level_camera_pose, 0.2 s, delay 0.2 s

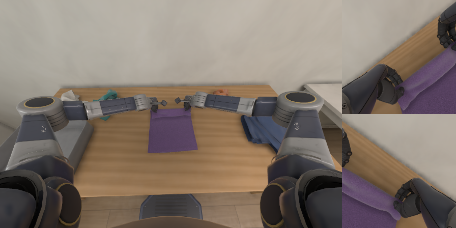R 100 573 496, -9 99 5, -4 -5 100, 5, tips 17 39 122, 21 60 125, 4 60 125, -12 56 122, -28 58 109. L -100 573 482, 9 99 5, -5 5 -100, 6, tips 17 -39 122, 21 -61 124, 5 -60 124, -13 -58 122, -27 -59 109. Base. Head 0 52. Camera 1426, 0 79 62, 100 0 0
R525643374491599505496495600005t500500500i500500500m500500500r500500500l500500500 L475643370509599505495505400006t500500500i500500500m500500500r500500500l500500500 B500500500 E500500

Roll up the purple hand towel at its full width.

R525641368490597523498477597000t500510496i499494498m500496499 L475642365509597522497523403000t500492497i499505498m500503499 E501500
